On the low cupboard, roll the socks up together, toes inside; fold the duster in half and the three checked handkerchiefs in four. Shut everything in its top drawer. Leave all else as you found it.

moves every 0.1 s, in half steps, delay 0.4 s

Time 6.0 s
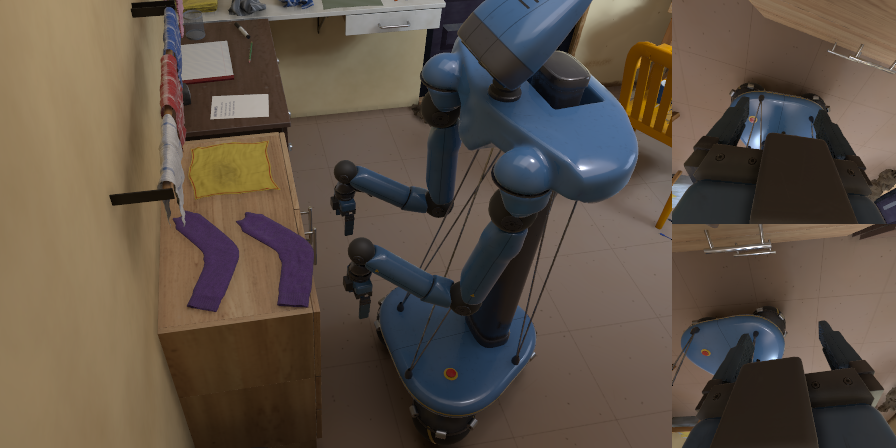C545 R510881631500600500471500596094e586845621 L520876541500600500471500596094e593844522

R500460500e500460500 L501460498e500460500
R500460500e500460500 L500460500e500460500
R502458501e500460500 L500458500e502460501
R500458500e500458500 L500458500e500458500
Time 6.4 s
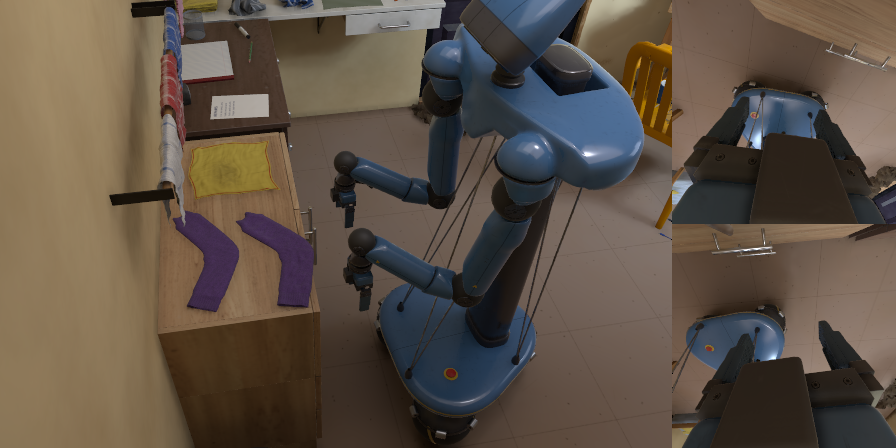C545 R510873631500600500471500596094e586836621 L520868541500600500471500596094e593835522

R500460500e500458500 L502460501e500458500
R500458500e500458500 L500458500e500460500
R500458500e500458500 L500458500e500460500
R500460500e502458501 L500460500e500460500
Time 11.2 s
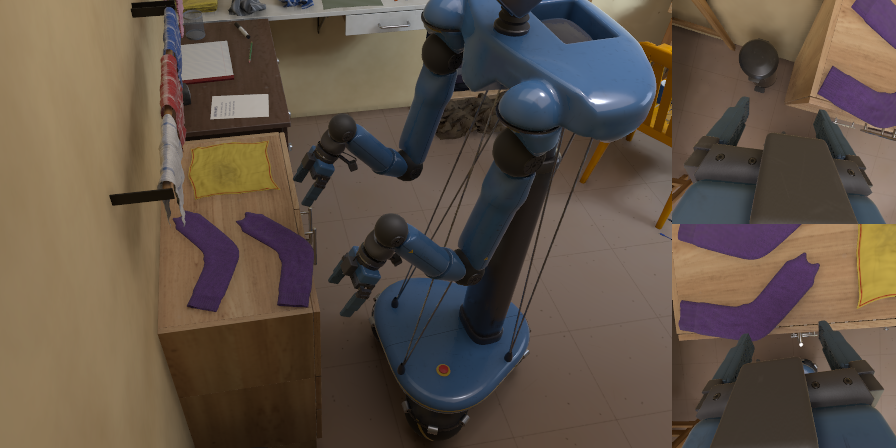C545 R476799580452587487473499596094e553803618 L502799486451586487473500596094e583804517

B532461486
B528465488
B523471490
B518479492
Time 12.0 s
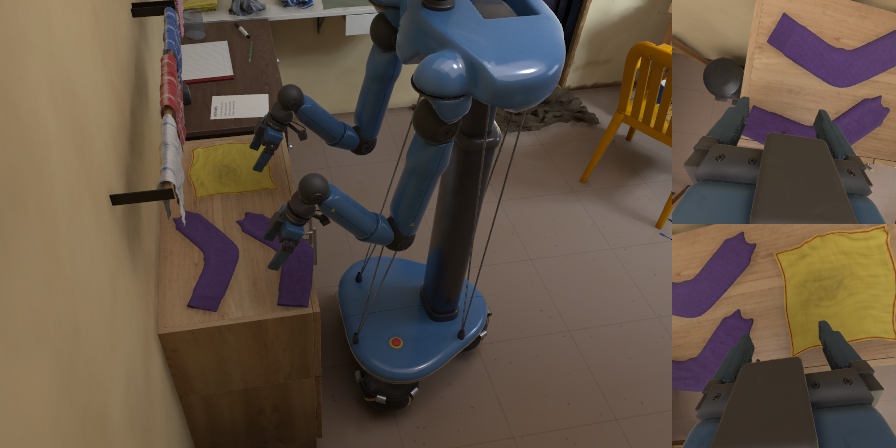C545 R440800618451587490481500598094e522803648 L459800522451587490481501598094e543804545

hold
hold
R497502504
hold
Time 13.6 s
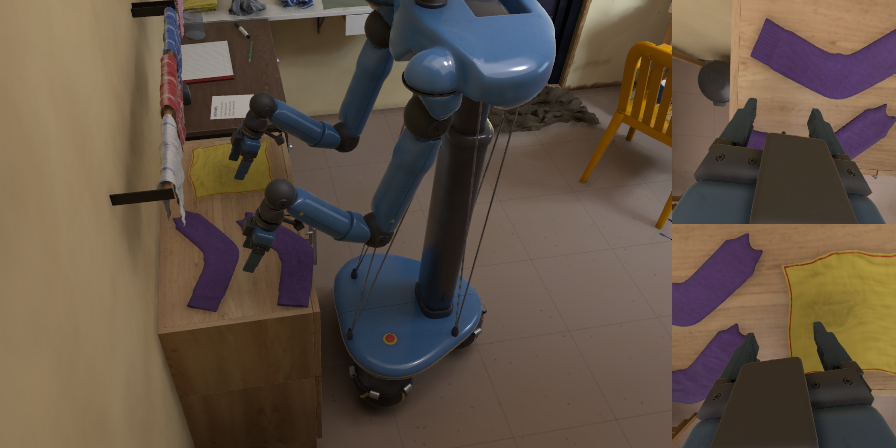C545 R425807611461591489468498595073e507800645 L444807521461592494490503599067e528801544

R458522462506482491500 L462522487501510486500
R460520462506484491500 L464520487500508488500
R462520462506486491500 L468518486500508488500
R464518465506486491500 L470518486501508486500
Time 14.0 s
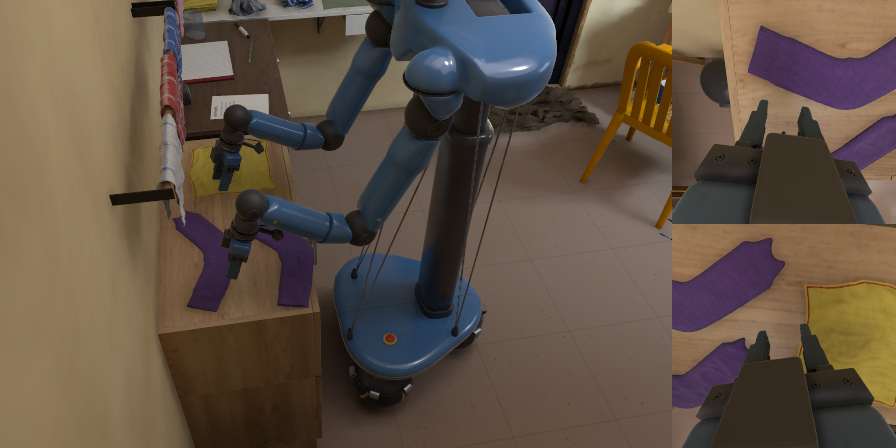C545 R415813602470594488455497589045e495793639 L435813518472596495499504600045e517796541

R464518465506484491500 L470516486501508486500
R466516467504484491500 L470514488502508488500
R469514470504486491500 L474514489502508488500
R473512470506486491500 L476512487500506488500
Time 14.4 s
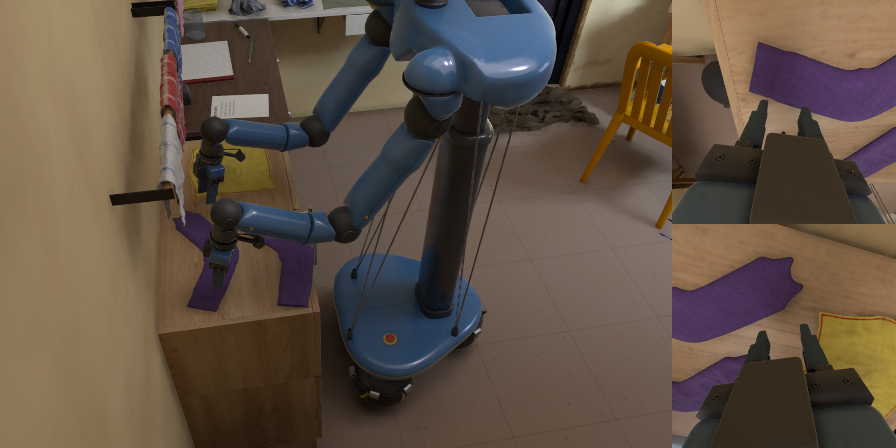C545 R405819593480597489443497582045e485785633 L426819515484599497507504600045e507790538

R477510473506486491500 L480510490500506488500
R487504485503492494500 L489504494
L496500497500502498500
hold
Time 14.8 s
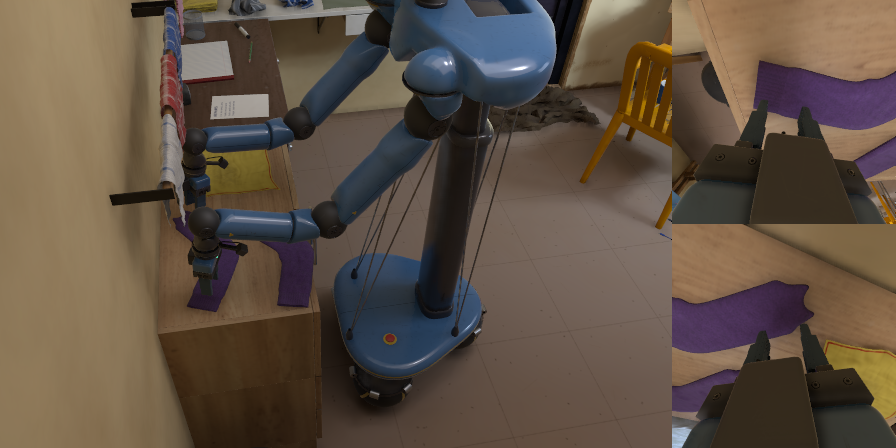C545 R398822586488599491434499575045e474773627 L420822512493600499513501599045e497782535

hold
R502500500
hold
L500500502
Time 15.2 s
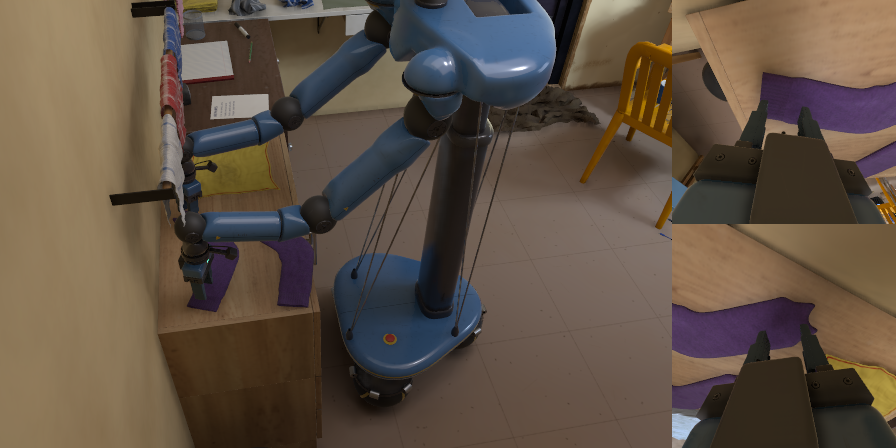C545 R393824581494600494429500570045e468763623 L416824510500600500516500599045e492776533

L502500502
hold
L502498500
hold
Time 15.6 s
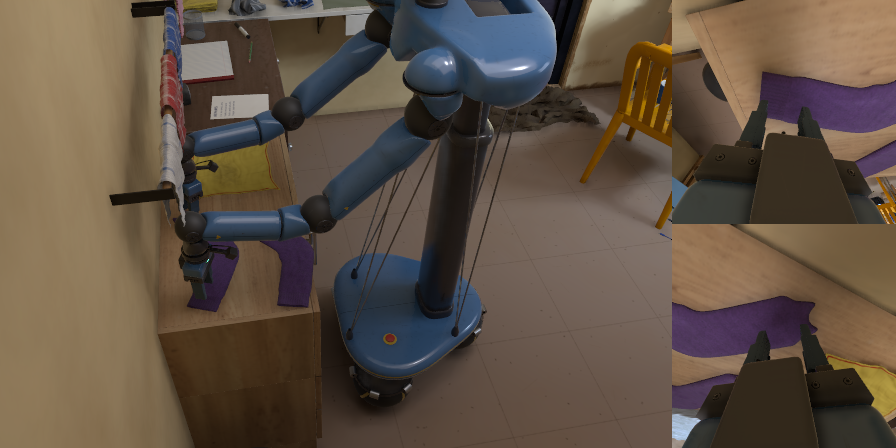C545 R394824582494600493429500570045e468763623 L416824510500600500517500599045e492776533

hold
R500514498 L498514502
R503526496 L495528503
R503528494 L497528504
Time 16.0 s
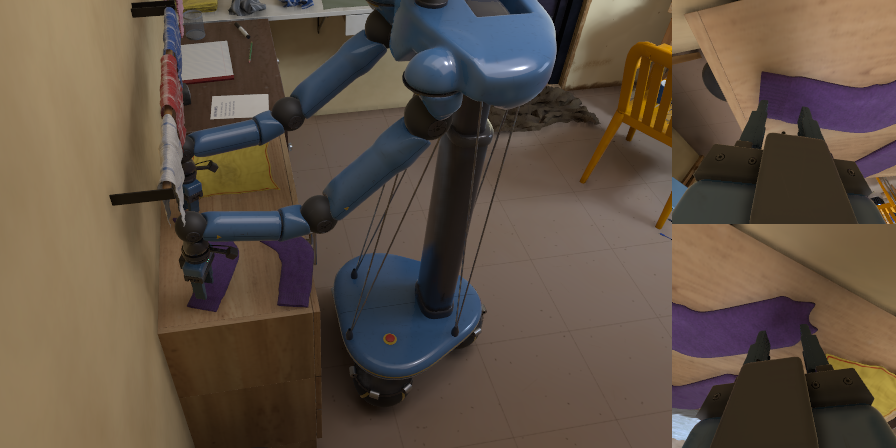C545 R394824582494600493429500570045e468763623 L417824510500600500517500599045e492777534

R503524496502500500500 L498522502
R502516498 L500518502
R500512500500500500500 L500514500
R500508500 L502510500
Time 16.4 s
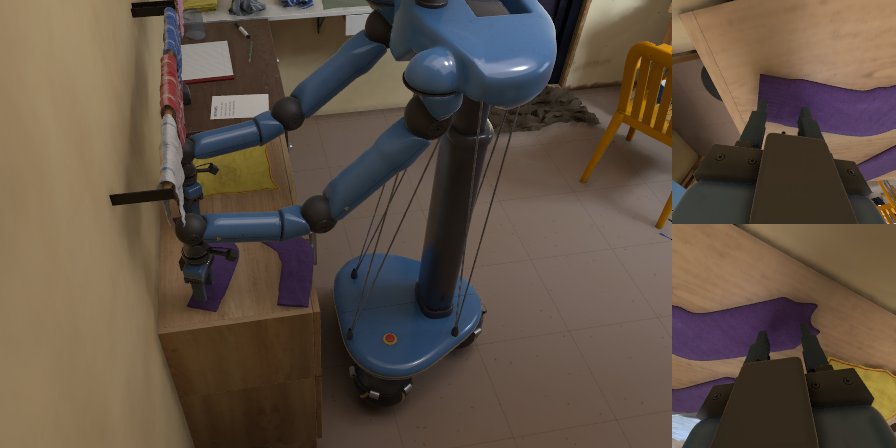C545 R394826581494600494429500570045e468763623 L416826511500600500517500599045e492776534

R500506500 L500506500
R500504500
hold
hold
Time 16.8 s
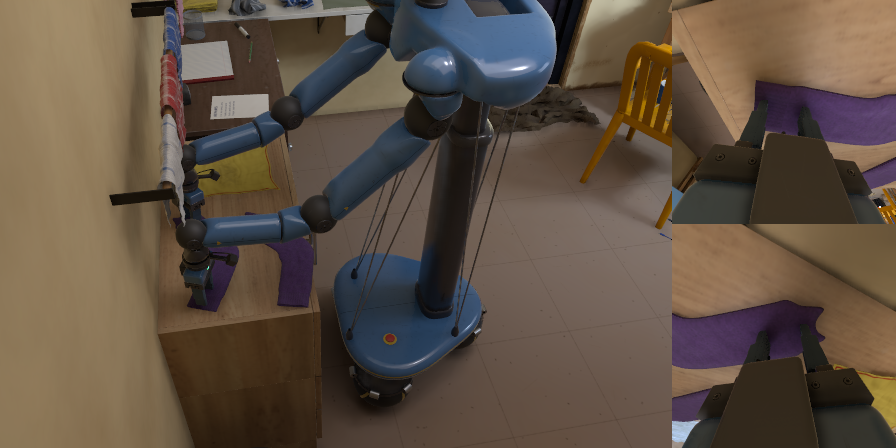C545 R394832581494600494429500570045e467761622 L416832511500600500517500599045e492777534

L500502500
R500504500500500500490 L500502502500500500490
R502504498500500500490 L501502504500500500490
R505504495500500500490 L501502506500500500490
R507504493 L500502508
R509504494 L502502511
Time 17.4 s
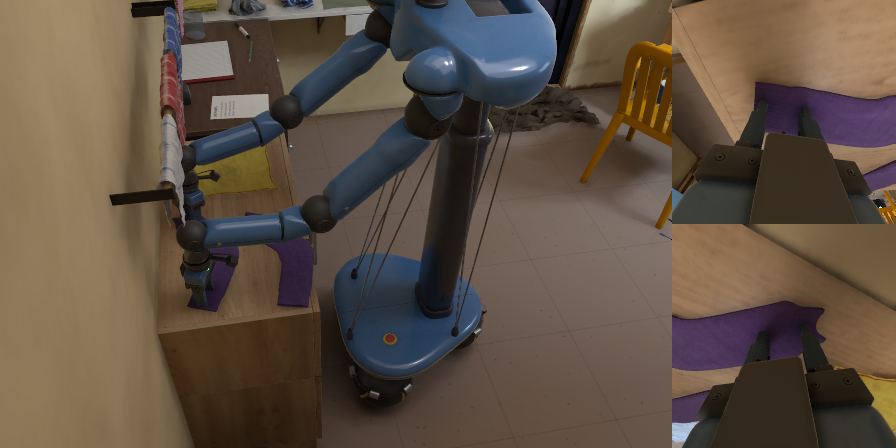C545 R394832581494600494429500570045e467761622 L416832511500600500517500599045e492777534

R507504493500500500490 L502502511500500500490
R507504493500500500490 L500502508500500500490
R507504495500500500490 L500502508500500500490
R507504495500500500490 L502502509500500500490
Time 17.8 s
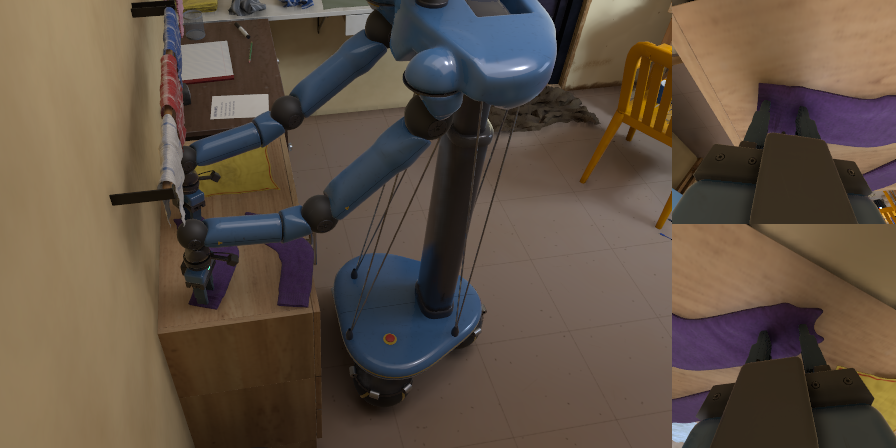C545 R395832580494600494429500570035e468761621 L416832512500600500517500599035e493777535

R507504495500500500492 L502502509500500500492
R507504495500500498493 L502502509500500500493
R505504497500500498495 L501502506500500500495
R502504498500500500500
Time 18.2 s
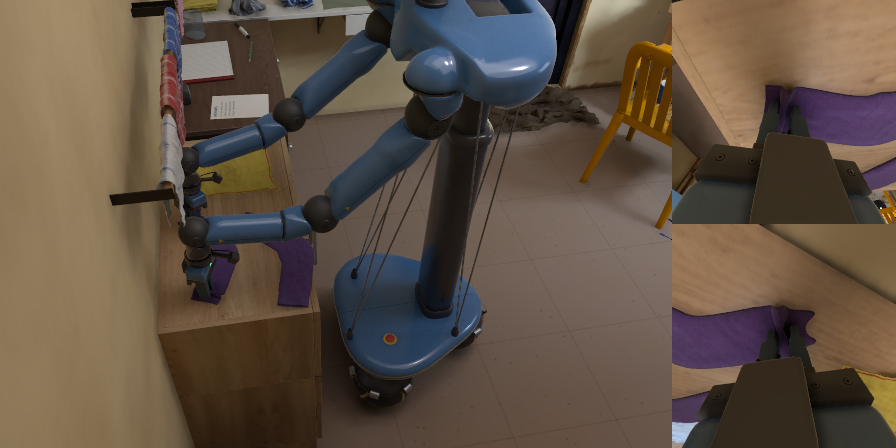C545 R396832578494600494429500570016e469763621 L416832514500600500517500599015e493778536

hold
L500502500
R502504500
hold
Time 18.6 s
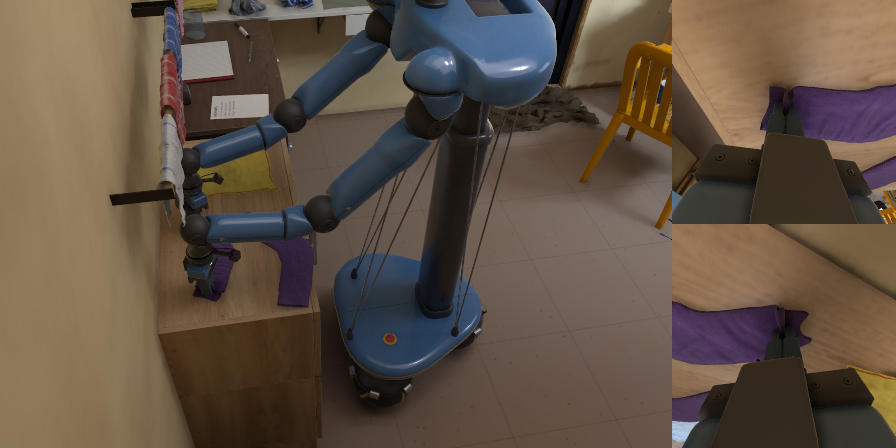C545 R397832577494600494429500570006e469763621 L417832516499600499517501599007e494779537

hold
hold
hold
R504494501 L502492500502500498500
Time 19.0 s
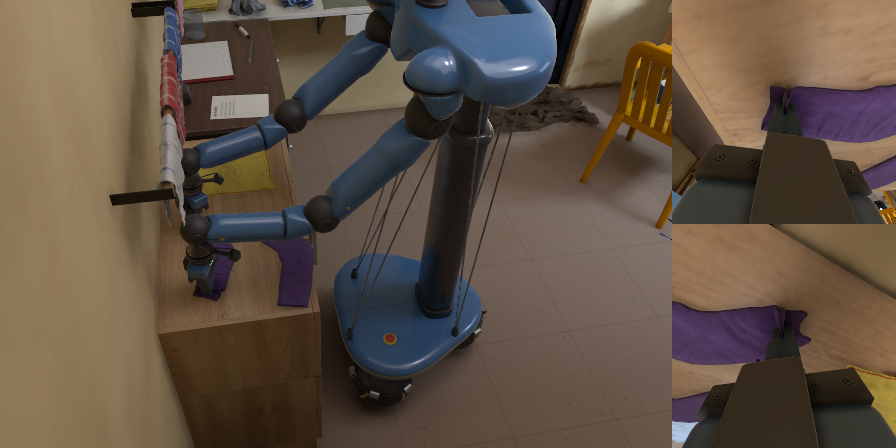C545 R397832577494600494429500570004e470764621 L417832516499600499517501599004e494779537

R508484501 L506482501
R510476502 L510474502
R513474505 L513474505500498502500
R517472505500500502500 L517474505501498504500
R521474508499500504500 L521474506501500506500
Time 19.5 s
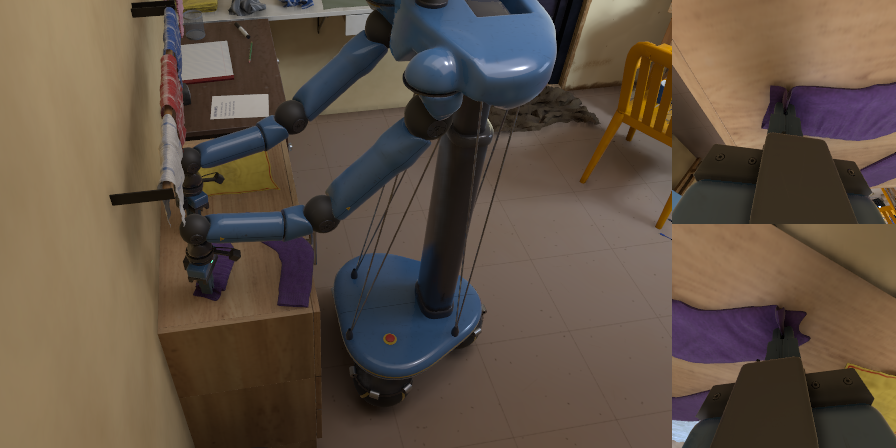C545 R398831577494600494429500570004e470764621 L417831516500600500517500599004e494779536

R525476509499500506500 L525474507500500508500
R529476510499500506500 L531476510499500508500
R535476511499500506500 L535476511499500508500
R541476512499500506500 L541476512500500508500
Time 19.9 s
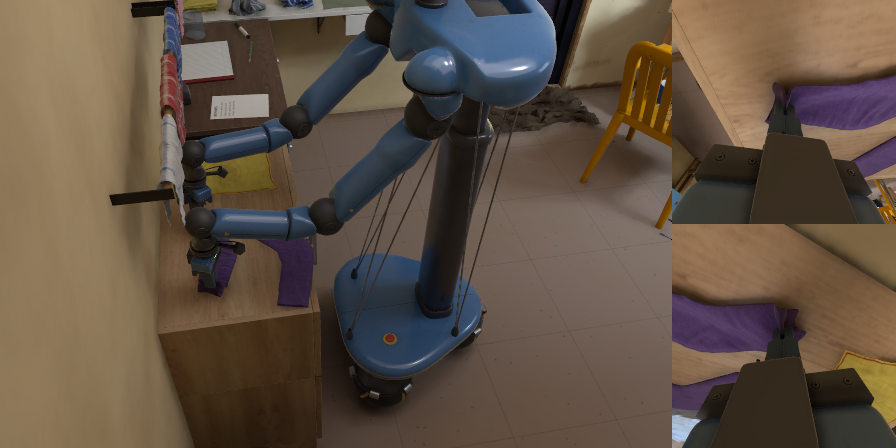C545 R401826578493600494429500570004e474770622 L420827517498600501516500599004e497782537

R546476515499500506500 L546476515500500508500
R546478515499500504500 L544478514500500508500
R529486510 L529486510
hold
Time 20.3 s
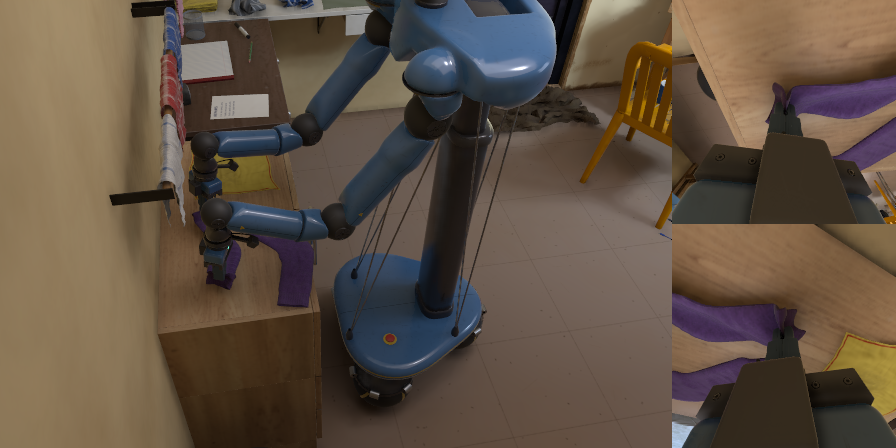C545 R408820580488599492429497570004e481778625 L427820519491600500516501599004e504788539

hold
hold
hold
R502498500
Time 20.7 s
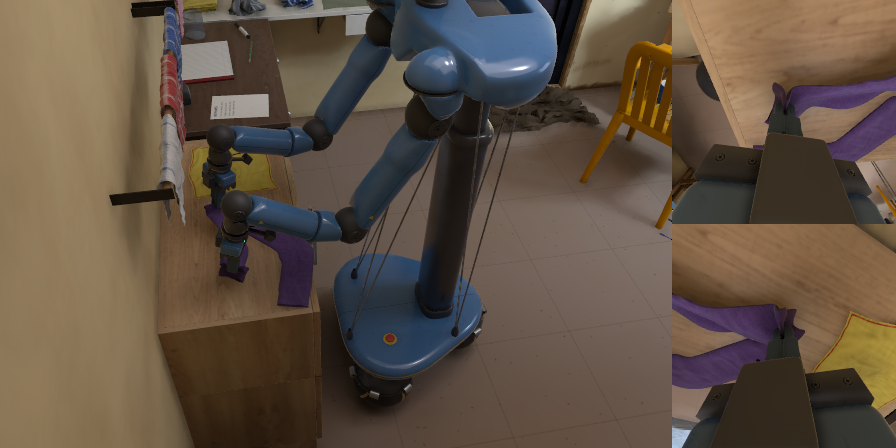C545 R416816583485599492429495570004e488785628 L435816522486599501516502599004e512793541

hold
R502498500 L500498500
L500498500
hold
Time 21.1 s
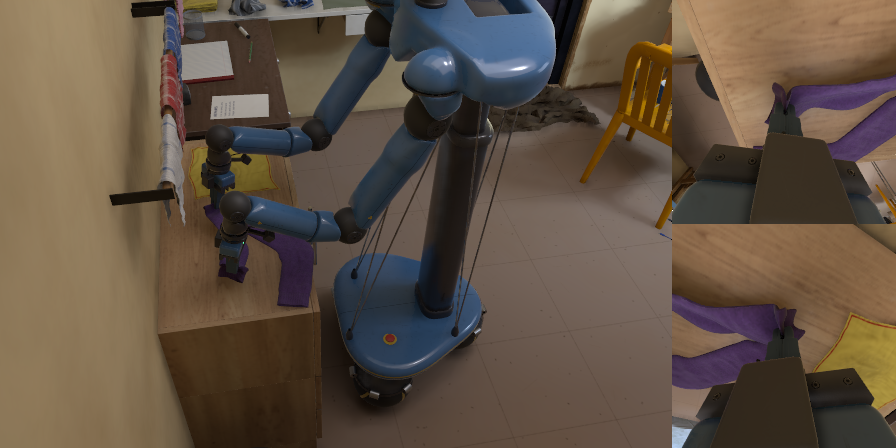C545 R415817583486599492429496570004e488785628 L434817521487599501516502599004e512793541

hold
R502498500
R502488500e502490500 L500488500e500490500
R500472500e502474500 L500472500e500474500
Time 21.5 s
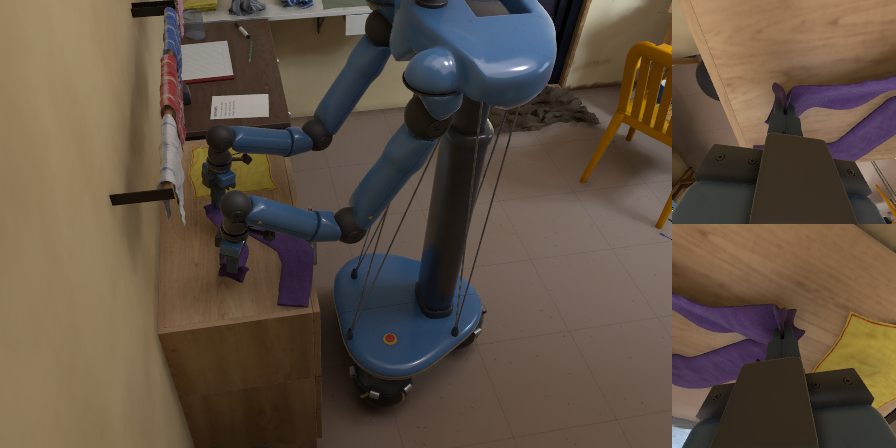C545 R416816583486599492429495570004e488785628 L434816521486599501516502599004e512793541

R500458500e500462500 L500458500e500462500
R500452500e498458500 L502452500e498458500
R500452500e500458500 L502452500e498458500
R502458500e500460500 L502458500e500460500
R502470500e504464503 L500470500e504462501
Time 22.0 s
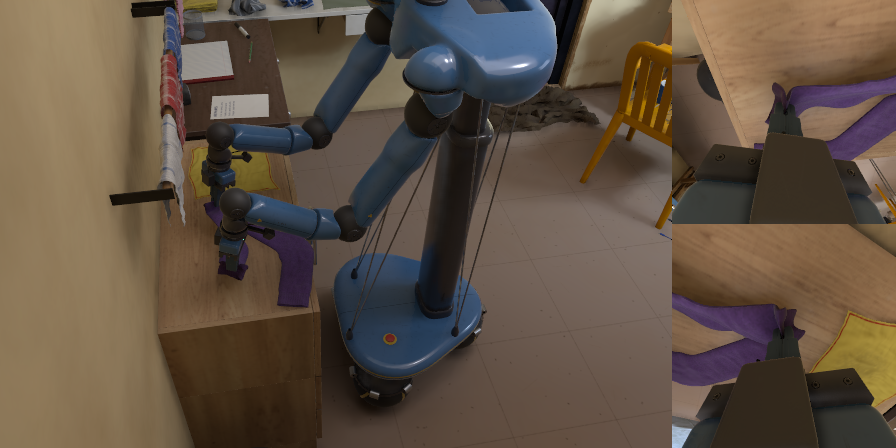C545 R416814583486599492429495570004e488783628 L434814521486599501516502599004e511790541

R500486500e504478503 L500486500e506476501
hold
hold
hold
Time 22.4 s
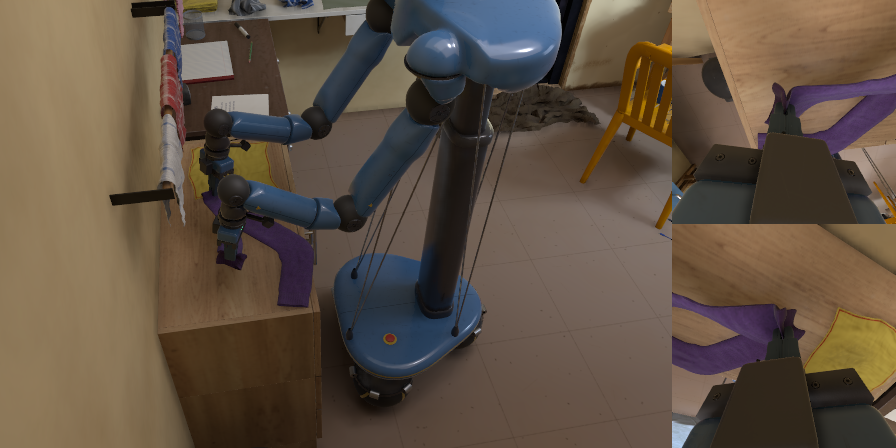C545 R416803583485599492429495570004e487773628 L435803521486599501516502599004e511781540

hold
hold
hold
R522500502499500504500 L524500503499498506500
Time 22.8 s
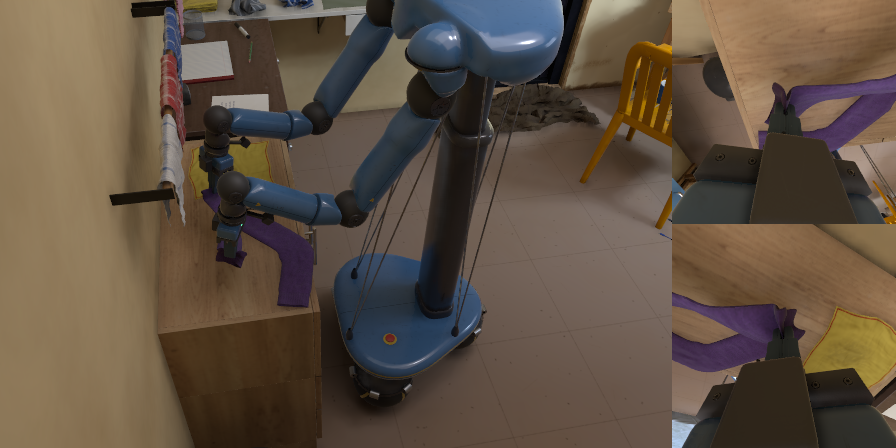C545 R416801583486599492429495570004e488770628 L435802521487599501516502599004e512778541

R542500502499498508500 L548500503500498510500
R550502503499496508500 L560500505500496512500
R550500503499496506500 L560500507500496512500
R548502503499498506500 L556502507500496510500
R544502502499498506500 L552502504500496510500
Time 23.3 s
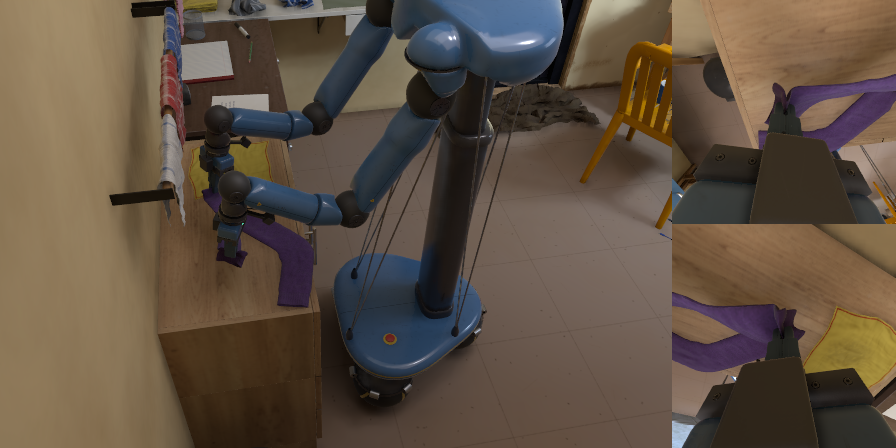C545 R416801583485599491429495570004e489772629 L435801521486599500516502599004e514779541

R543502500499496506500 L552502504500498510500
R542502502499496508500 L552502504500498510500
R544502502499496508500 L552502506500496510500
R544502502499498506500 L552500506498496510500
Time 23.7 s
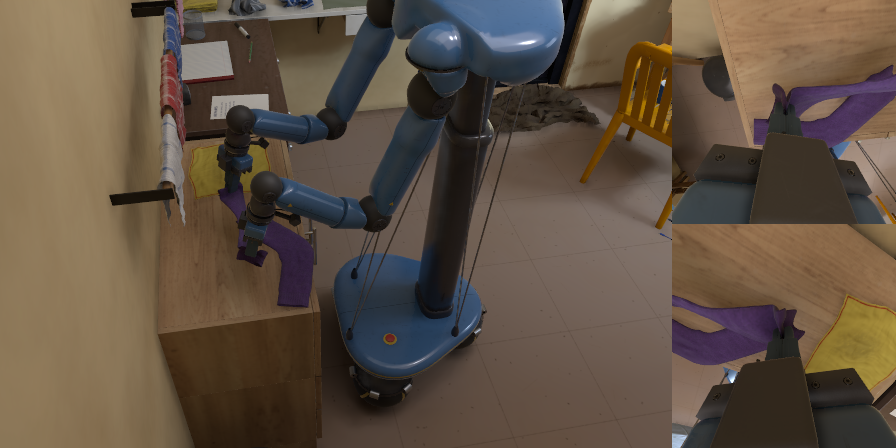C545 R428802583479597490428492568004e499778632 L449802523476597500512503599004e528786544

R547502501499498504500 L554502504499496506500
R548502503500496502500 L558502505501496504500
R550500503500496502500 L560502505
R553500502502498502500 L560500505502498502500
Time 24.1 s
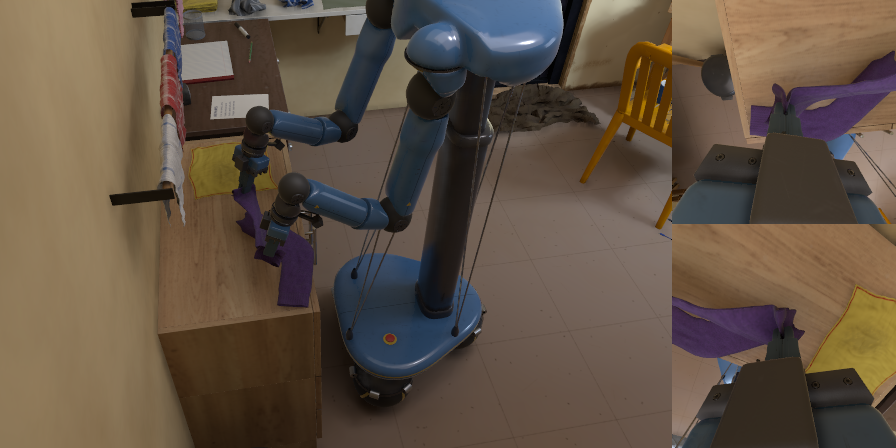C545 R436802584475596488426489567004e508783636 L459802523469595499510504599004e543789548

R553502502502498502500 L560500507502496502500
R548502503500496502500 L558502507
R542500502500496502500 L550502505500498502500
R536502501500496502500 L542502504502496502500
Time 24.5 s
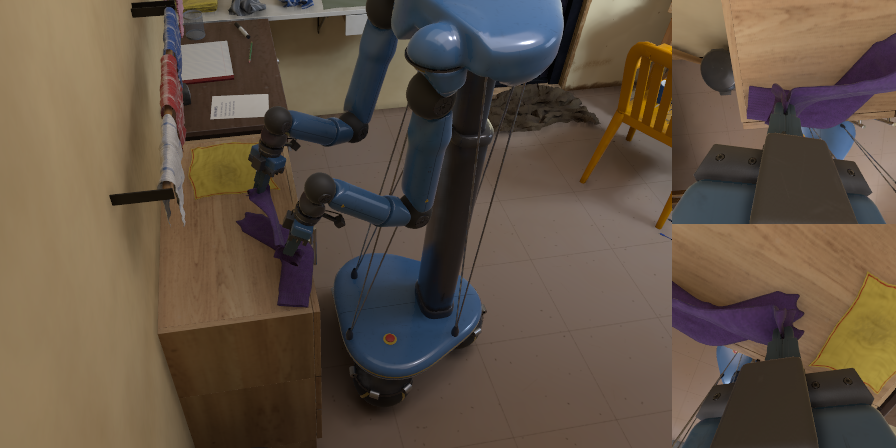C545 R447803584472595487425487565004e516786640 L472802525464593498507505600004e556791553

R526504501500498502500 L532502502
R516504499500498502500 L520502500500498502500
R508508500502498500500 L509508498500498500500
R500514498502498498500 L500516498501498496500
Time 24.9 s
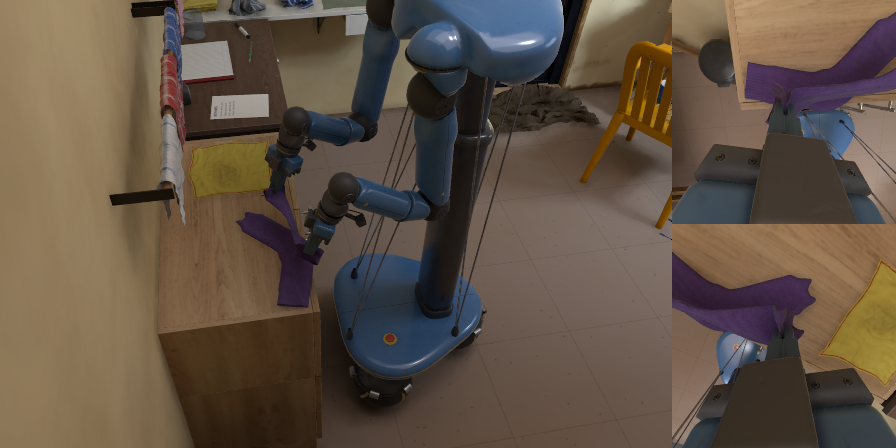C545 R458803585470594486424485563004e522788644 L485803526462593498505504600004e568789560

R494522497503500496500 L494524497
R491528496503500496500 L491528496501500496500
R489528496501500496500 L489528496499500494500
R487526493501500494500 L487526493500500492500
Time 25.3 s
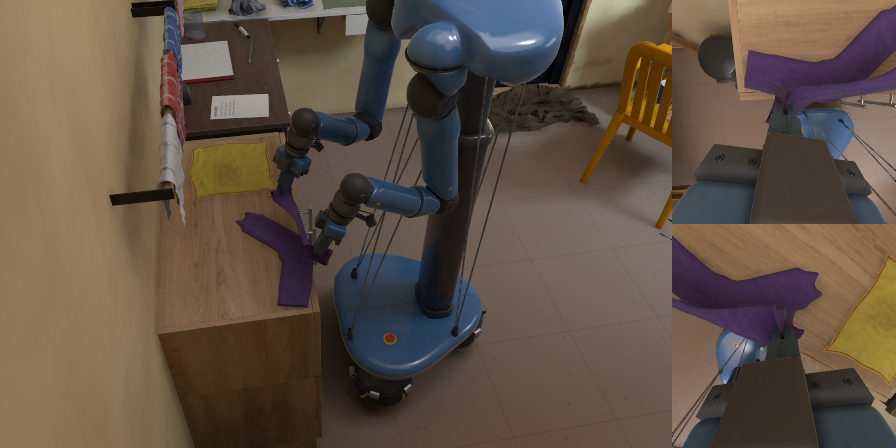C545 R463804585469594486423484562004e525789646 L491804526461592498503503600004e573788564

R483524493503500493500 L483524491500500492500
R480524490505500493500 L480522490500500492500
R476524489503500493500 L478524490501500492500
R476524489503500493500 L476524489501500492500
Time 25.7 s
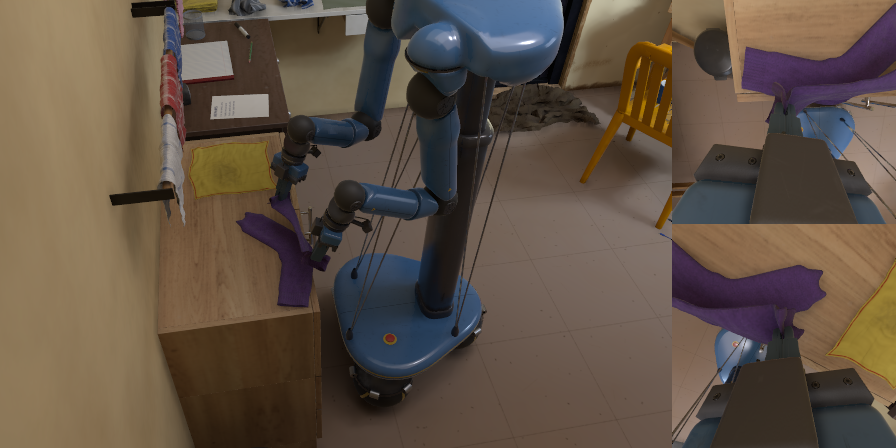C545 R462809584472595487422485561004e525789646 L489809526464593499503503600004e572789562

R478524490503500493500 L478524490500498492500
R481524490504500491500 L481524490500498490500
R481524492504500491500 L481526490500500490500
R481526492503500493500 L481526490500500490500
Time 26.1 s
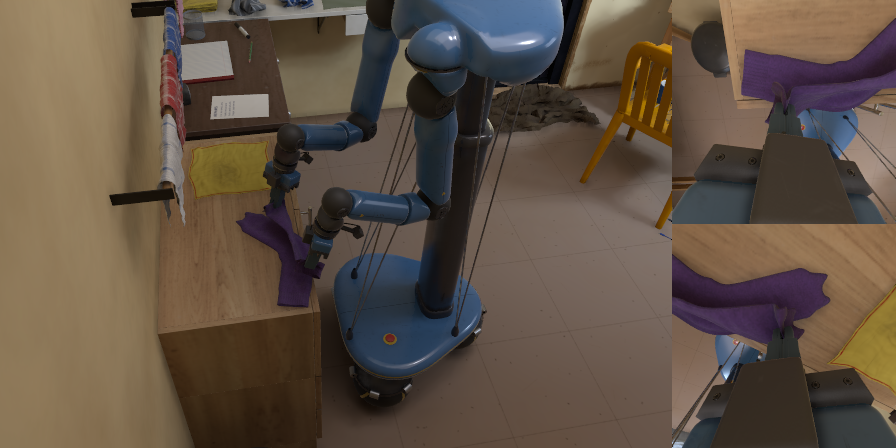C545 R458815582477597490422488561004e521788642 L485814524470595498503503600004e567790559

R483526493503500493500 L481526492500500490500
R483524491506498491500 L483524493500500490500
R485522493506498489500 L485522493500500490500
R487520493504500489500 L487520493500500488500
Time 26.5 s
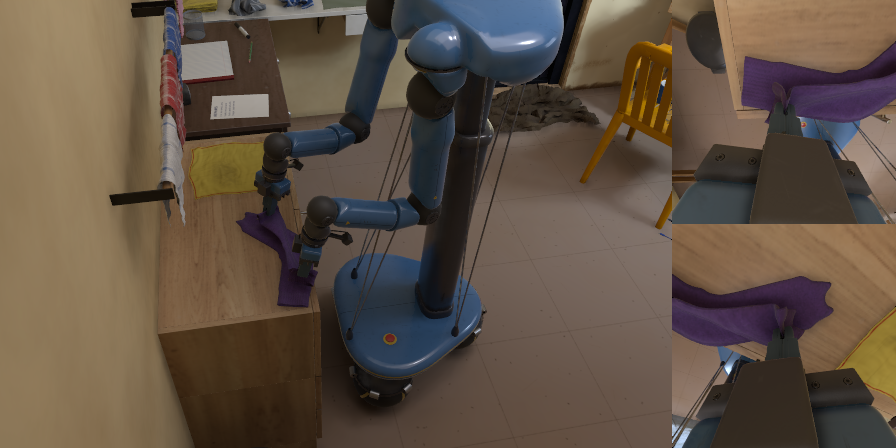C545 R453821580485599493421492561004e515786638 L480821521478598499503502600004e560790555

R487520493504500489500 L489520494500500488500
R489516496506500489500 L491516496500500488500
R494508497 L494508497
L498502500500500498500
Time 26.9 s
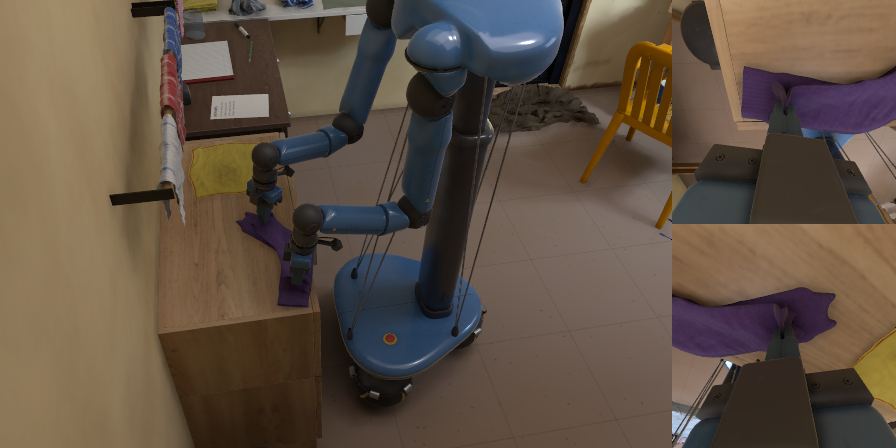C545 R449826578491600496420495560004e510783634 L477826520485599499503502600004e554791552

R502500500
hold
hold
hold
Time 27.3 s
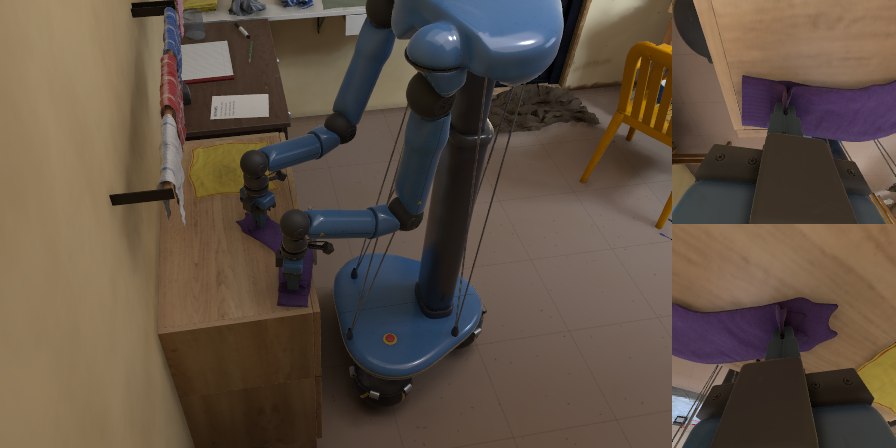C545 R446830577500600500420500560004e505780631 L474830518494600499503501600004e549790550

R498500500 L500502498
R498500500
L500500500
hold
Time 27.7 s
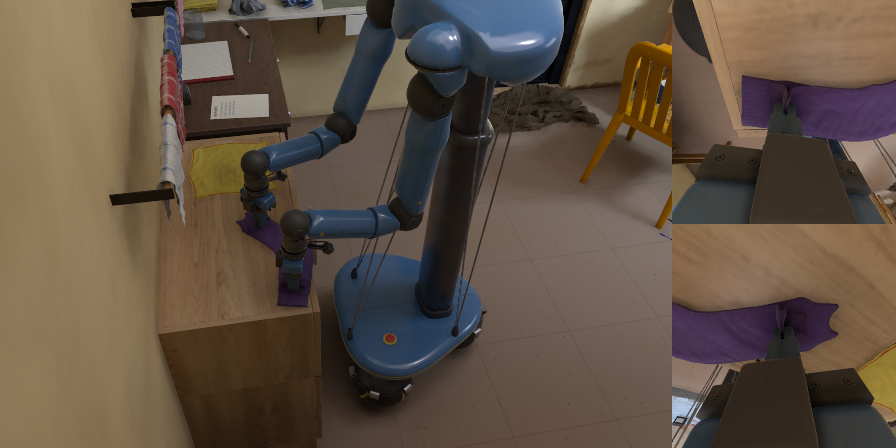C545 R447830577499600500420499560004e505780631 L474830519494600499503501600004e549790550

hold
R500506500 L500504500
R500510500500500500510 L500508500500500500510
L500506500
hold
